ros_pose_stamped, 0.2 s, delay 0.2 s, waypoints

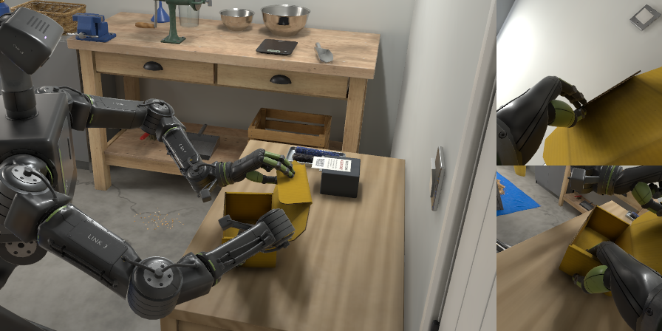R 486 -110 23, -25 10 -96, 9 99 8, 6, tips 15 45 123, 21 66 125, 4 65 125, -12 63 122, -28 64 109. L 620 25 168, 90 -27 -35, -34 10 -94, 6, tips 16 -44 123, 24 -64 127, 7 -65 129, -10 -43 56, -22 -41 51. Base. Camera 307 -1212 871, 15 87 -47, 99 -16 3
right_pose: {position: {x: 0.4855, y: -0.1100, z: 0.0232}, orientation: {x: -0.037, y: -0.990, z: -0.048, w: 0.130}}
right_gripper: {position: 0.0059}
right_thumb: {thumb_x: 0.0153, thumb_y: 0.0445, thumb_z: 0.1227}
right_index: {index_x: 0.0211, index_y: 0.0658, index_z: 0.1247}
right_middle: {middle_x: 0.0039, middle_y: 0.0650, middle_z: 0.1246}
right_ring: {ring_x: -0.0123, ring_y: 0.0632, ring_z: 0.1216}
right_little: {little_x: -0.0277, little_y: 0.0639, little_z: 0.1093}
left_pose: {position: {x: 0.6195, y: 0.0247, z: 0.1677}, orientation: {x: -0.492, y: 0.659, z: -0.457, w: 0.340}}
left_gripper: {position: 0.0056}
left_thumb: {thumb_x: 0.0159, thumb_y: -0.0442, thumb_z: 0.1233}
left_index: {index_x: 0.0245, index_y: -0.0644, index_z: 0.1273}
left_middle: {middle_x: 0.0069, middle_y: -0.0652, middle_z: 0.1290}
left_ring: {ring_x: -0.0099, ring_y: -0.0428, ring_z: 0.0560}
left_little: {little_x: -0.0219, little_y: -0.0413, little_z: 0.0513}
base: {forward: 0.0000, left: 0.0000, turn_left: 0.000}

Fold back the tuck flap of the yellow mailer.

right_pose: {position: {x: 0.4834, y: -0.1101, z: 0.0177}, orientation: {x: -0.040, y: -0.987, z: -0.044, w: 0.148}}
right_gripper: {position: 0.0407}
right_thumb: {thumb_x: 0.0153, thumb_y: 0.0197, thumb_z: 0.1237}
right_index: {index_x: 0.0211, index_y: 0.0795, index_z: 0.1247}
right_middle: {middle_x: 0.0039, middle_y: 0.0773, middle_z: 0.1246}
right_ring: {ring_x: -0.0123, ring_y: 0.0751, ring_z: 0.1217}
right_little: {little_x: -0.0280, little_y: 0.0777, little_z: 0.1094}
left_pose: {position: {x: 0.6192, y: 0.0241, z: 0.1607}, orientation: {x: -0.494, y: 0.666, z: -0.449, w: 0.333}}
left_gripper: {position: 0.0363}
left_thumb: {thumb_x: 0.0148, thumb_y: -0.0217, thumb_z: 0.1242}
left_index: {index_x: 0.0236, index_y: -0.0787, index_z: 0.1252}
left_middle: {middle_x: 0.0056, middle_y: -0.0782, middle_z: 0.1252}
left_ring: {ring_x: -0.0099, ring_y: -0.0417, ring_z: 0.0586}
left_little: {little_x: -0.0219, little_y: -0.0403, little_z: 0.0554}
